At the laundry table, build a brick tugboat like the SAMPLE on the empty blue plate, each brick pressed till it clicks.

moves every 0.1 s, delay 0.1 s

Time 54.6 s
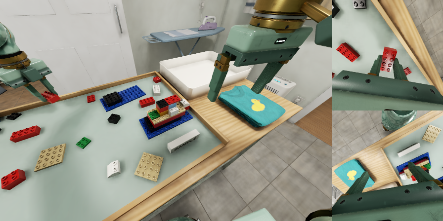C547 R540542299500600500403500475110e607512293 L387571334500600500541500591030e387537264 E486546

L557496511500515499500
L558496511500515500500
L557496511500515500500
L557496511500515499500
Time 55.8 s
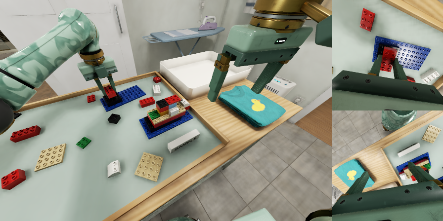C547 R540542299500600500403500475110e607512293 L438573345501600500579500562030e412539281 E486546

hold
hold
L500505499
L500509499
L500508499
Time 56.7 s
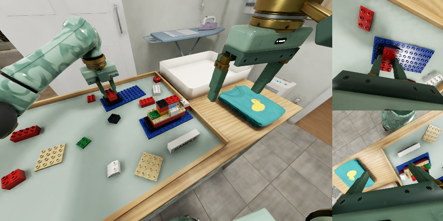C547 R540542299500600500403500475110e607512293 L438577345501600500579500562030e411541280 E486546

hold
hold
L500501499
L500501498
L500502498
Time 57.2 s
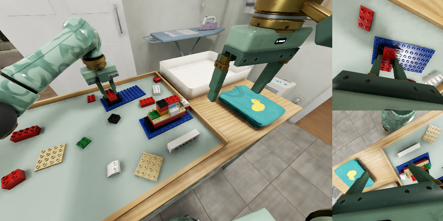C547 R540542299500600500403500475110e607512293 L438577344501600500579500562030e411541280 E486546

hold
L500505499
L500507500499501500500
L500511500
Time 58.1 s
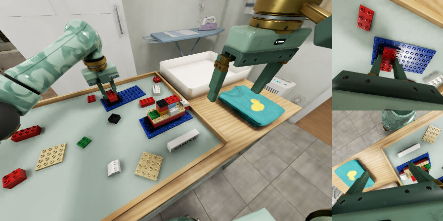C547 R540542300500600500403500475110e607512293 L438578345500600500579500562030e411542281 E486546

L500501500500500500512
L500500500
L500499500
hold
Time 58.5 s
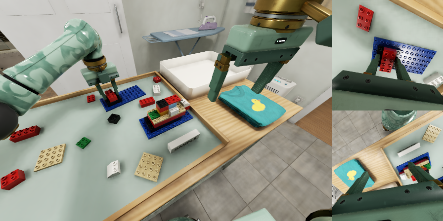C547 R540542299500600500403500475110e607512292 L438578344500600499579500562042e411542280 E486546

L500496499
L496483498500501500500
L490469494
L472474486500502500500
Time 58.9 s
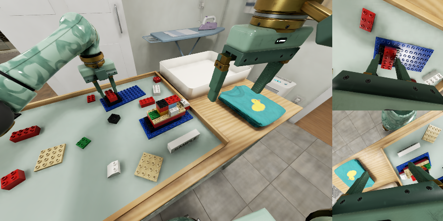C547 R540542299500600500403500475110e607512292 L437573344500600500579500561042e411540280 E486546

L454489477500503500539
L445499474500503500500
L444502473500503500500
L444502472499503500500
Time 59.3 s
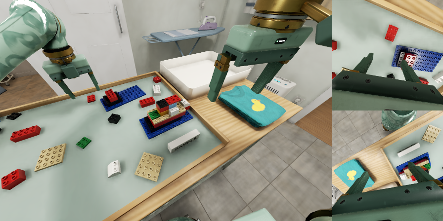C547 R540542299500600500403500475110e607512293 L417568334500600500582500558081e396537272 E486546

L444502472499503500500
L444503473500503500500
L444503473500503500500e473498467
L445502473499503500500e477496468
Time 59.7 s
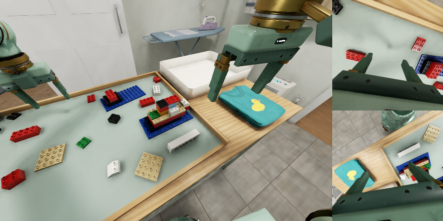C547 R540542299500600500403500475110e607512293 L392570322501600500584499554081e381540258 E486546

L445501473499503500500
L445503474500503500500
L445503474500503501500
L445502473500503501500
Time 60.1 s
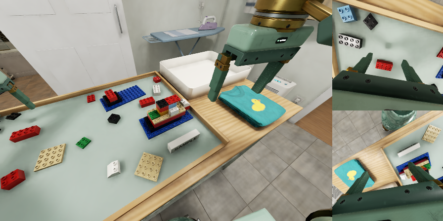C547 R540542299500600500403500475110e607512293 L368571311501600500587499550081e372540244 E486546

L446503474500503500500
L454508477500503500500
L464513482500502501500
L480512490500501501500
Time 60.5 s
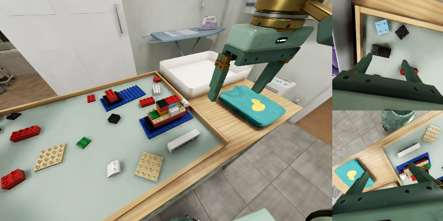C547 R540542299500600500403500475110e607512293 L346573300501600500589499546081e369542237 E486546

L494508498
L500504500
L501502500
hold
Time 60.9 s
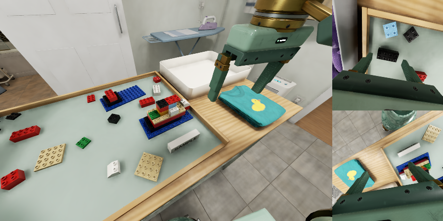C547 R540542299500600500403500475110e607512293 L343577298501600500589499545081e368544235 E486546

hold
hold
L500509500500500500496
L500518499
L500516499
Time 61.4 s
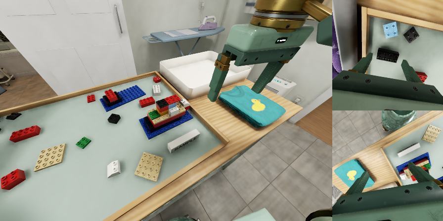C547 R540542299500600500403500475110e607512293 L343578299501600500589500545081e368545235 E486546

L500509499
L500504500
L501502500500500500460
L500501499500500500460
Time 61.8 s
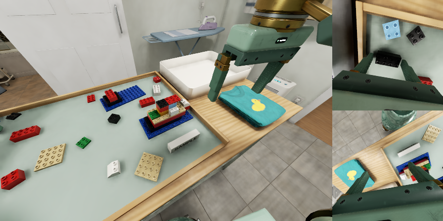C547 R540542299500600500403500475110e607512293 L342584299501600500589500545077e368548234 E486546

L500501499500500500490
L500501499500500500490
L500498499500500500490
L501482500499498500500
L507466503500495500500
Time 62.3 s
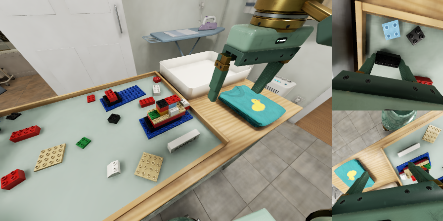C547 R540542299500600500403500475110e607512293 L343584299501600500589500545062e368548234 E486546

L526468512500486501500
L544479522500478501500
L553489527500475500500
L556495528500475499500
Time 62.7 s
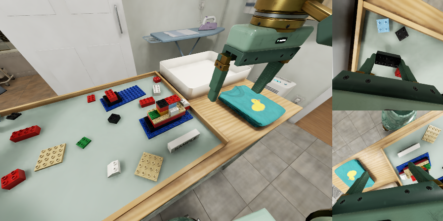C547 R540542299500600500403500475110e607512293 L353572304499600500578501562062e369541238 E486546

L557497528500475499500
L557496528500474499500
L556496528500474499500
L557497528501474500500
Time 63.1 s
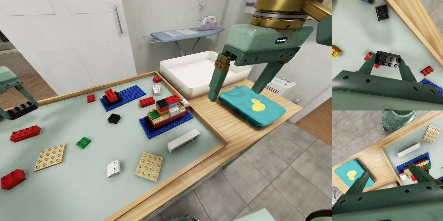C547 R540542299500600500403500475110e607512293 L378570317500600499549501587062e374536248 E486546

L557497527501474500500
L556496527500475500500
L556496528500475499500
L556497528501474499500
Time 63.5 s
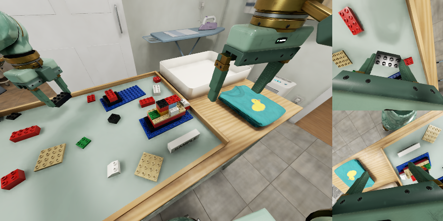C547 R540542299500600500403500475110e607512293 L403569329500600499511501599062e385531262 E486546

L556497528501474500500
L555497528501474500500
L556497528501474500500
L554499527501475500500
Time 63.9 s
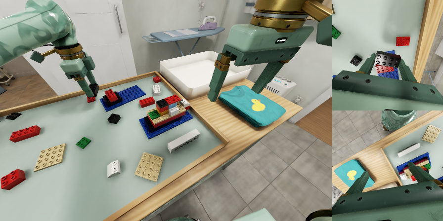C547 R540542299500600500403500475110e607512293 L428568342500600499472501596062e404526275 E486546

L544509521500478500500
L530519515501481500500
L515518508501489500500
L504511502
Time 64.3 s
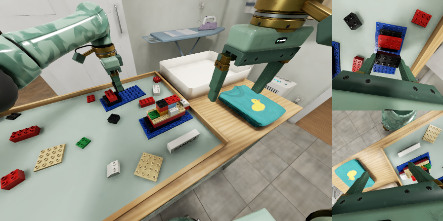C547 R540542299500600500403500475110e607512293 L447571352500600500441500581062e425526284 E486546

L499505500
L499502499
hold
hold
